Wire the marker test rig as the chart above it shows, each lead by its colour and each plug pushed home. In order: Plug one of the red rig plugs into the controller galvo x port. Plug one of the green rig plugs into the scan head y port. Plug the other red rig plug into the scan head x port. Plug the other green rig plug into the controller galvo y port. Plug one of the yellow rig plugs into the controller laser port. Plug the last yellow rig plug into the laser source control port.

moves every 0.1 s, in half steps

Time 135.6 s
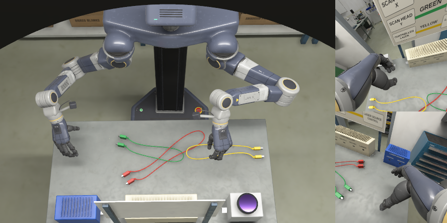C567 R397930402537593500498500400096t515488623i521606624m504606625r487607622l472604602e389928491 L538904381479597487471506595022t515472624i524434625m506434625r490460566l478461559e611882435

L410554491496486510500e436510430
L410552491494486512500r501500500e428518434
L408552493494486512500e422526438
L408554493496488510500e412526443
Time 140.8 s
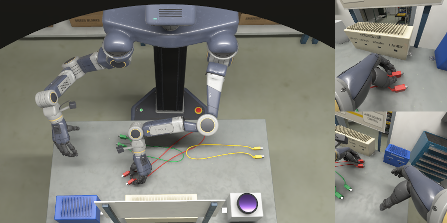C567 R397930402537593499498500400096t515488623i521606624m504606625r487607622l472604602e389928491 L457962368461585465436502577009t515467625i524442626m506443626r490460566l478461559e537910413

Lt500492498i499504499m500502499
Lt501485496i498507498m500504497r500500498l501499498
Lt501479494i498510497m499506496r500500497
Lt502480493i498510496m499508496l501500497
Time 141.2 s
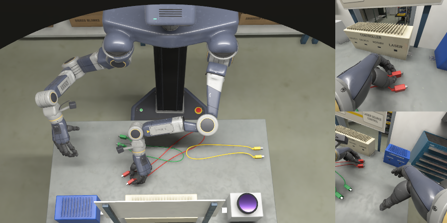C567 R397930402537593499498500400096t515488623i521606624m504606625r487607622l472604602e389928491 L457962368461585466436502577007t515465625i524443626m506444625r490460564l479461558e537910413

Lr500500497l500500498
L502498500i498511496r500500497l500500498
Lr500500497l500500498
hold
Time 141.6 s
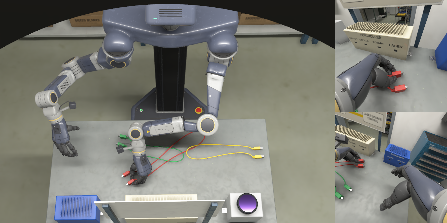C567 R397930402537593499498500400096t515488623i521606624m504606625r487607622l472604602e389928491 L457962368461585466436502577006t515465625i524443626m506444625r491460561l479461555e537910413

Lr500500497l500499498
hold
Lr499499498l500499498
L502492504
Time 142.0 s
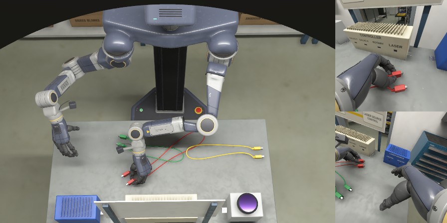C567 R397930402537593499498500400096t515488623i521606624m504606625r487607622l472604602e389928491 L457962368461585466436502577006t515465625i524443626m506444625r490460558l479460553e537910413

L502482504
L504466508r500499499l500499499
L508446516
L511440520e510476488
